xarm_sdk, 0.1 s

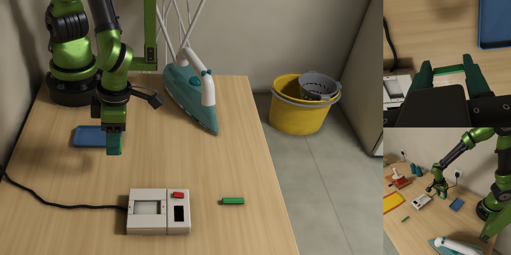R 314 141 90, -1 -9 -100, -100 -9 2, 48. Camera 936 247 681, -75 8 -66, 5 100 6
arm.set_servo_cartesian([314.3, 140.8, 89.6, 179.1, -4.9, -85.0])
arm.set_gripper_position(436)

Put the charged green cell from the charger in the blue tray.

arm.set_servo_cartesian([286.4, 125.7, 89.6, 176.8, -6.9, -101.3])
arm.set_gripper_position(398)
